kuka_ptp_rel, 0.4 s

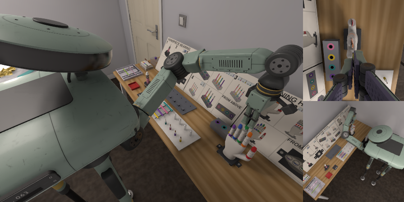R joints -14 116 70 90 63 108 11, 605 -285 272, 0 0 -100, -99 11 0, 1. Torso joints 603. Base. Camera 123 -382 723, 40 63 -67, 81 -58 -7

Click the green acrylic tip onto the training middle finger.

PTP_REL {A1 -0.21, A2 -0.58, A3 0.49, A4 0.48, A5 0.54, A6 -0.56, A7 0.18}
GRIP(0.0)
